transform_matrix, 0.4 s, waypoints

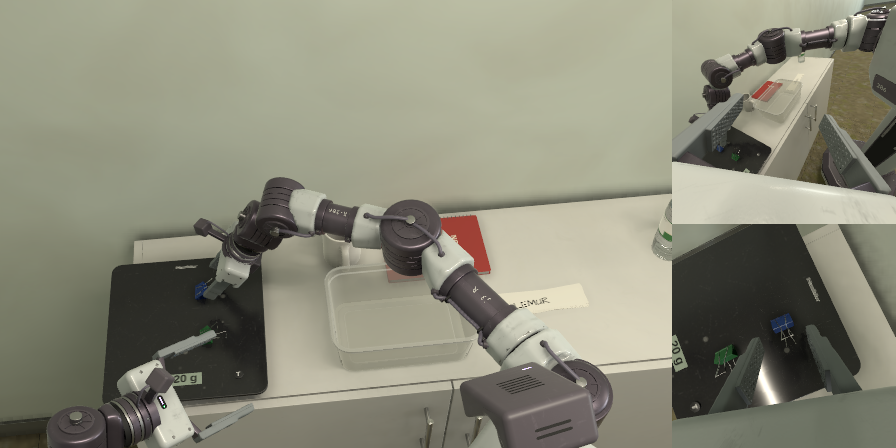R 771 -161 77, 45 23 -86, 55 -83 6, 56. L 466 84 381, -17 -93 -32, -86 30 -41, 104. Camera -61 480 1485, 40 -49 -77, -78 -63 -1
right matrix: 0.706 0.548 0.448 0.771 0.500 -0.834 0.231 -0.161 0.501 0.061 -0.864 0.077; gripper: 0.056
left matrix: -0.481 -0.859 -0.172 0.466 -0.207 0.302 -0.931 0.084 0.852 -0.412 -0.323 0.381; gripper: 0.104

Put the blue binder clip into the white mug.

right matrix: 0.708 0.542 0.452 0.792 0.496 -0.838 0.228 -0.151 0.503 0.063 -0.862 0.041; gripper: 0.033
left matrix: -0.482 -0.859 -0.172 0.466 -0.207 0.303 -0.930 0.085 0.852 -0.413 -0.323 0.381
